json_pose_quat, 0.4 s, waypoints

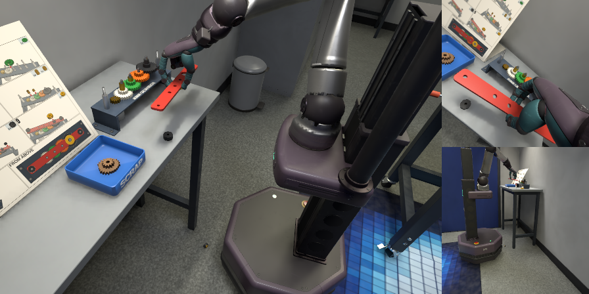R 476 93 937, 1 6 -100, 100 1 1, 27, tips 16 25 124, 24 67 125, 6 67 125, -10 43 56, -22 42 51. Base. Camera 229 742 1357, 11 -72 -68, -96 -25 10
{"arm": {"position": [0.476, 0.093, 0.937], "rotation": [0.019, -0.704, -0.710, -0.026], "gripper": 0.027, "thumb": [0.016, 0.025, 0.124], "index": [0.024, 0.067, 0.125], "middle": [0.006, 0.067, 0.125], "ring": [-0.010, 0.043, 0.056], "little": [-0.022, 0.042, 0.051]}, "base": [0.000, 0.000, 0.000]}

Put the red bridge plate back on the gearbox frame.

{"arm": {"position": [0.559, 0.081, 0.972], "rotation": [0.001, -0.736, -0.677, -0.013], "gripper": 0.012, "thumb": [0.017, 0.045, 0.118], "index": [0.022, 0.057, 0.123], "middle": [0.006, 0.058, 0.122], "little": [-0.021, 0.042, 0.051]}}
